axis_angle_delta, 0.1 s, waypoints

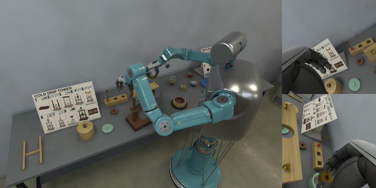R 510 -94 335, 0 0 -100, 99 17 0, 23, tips 15 26 124, 21 63 125, 4 64 125. L 561 257 448, 0 0 -100, -90 43 0, 74, tips 15 -2 124, 21 -91 126, 4 -91 125. Base. Camera 223 960 1104, 25 -71 -65, -94 -35 2

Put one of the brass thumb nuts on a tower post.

right position: -2.2 4.0 2.7; rotation: 0.00 0.00 1.00 3.0; gripper: 0.9; thumb: 0.1 1.2 -0.3; index: -0.1 -0.8 -0.2; middle: 0.0 -0.3 -0.1
left position: 0.0 0.0 0.0; gripper: 7.5; thumb: 0.0 0.0 0.0; index: 0.0 0.0 0.0; middle: 0.0 0.0 0.0
base: 0.0 0.0 0.0
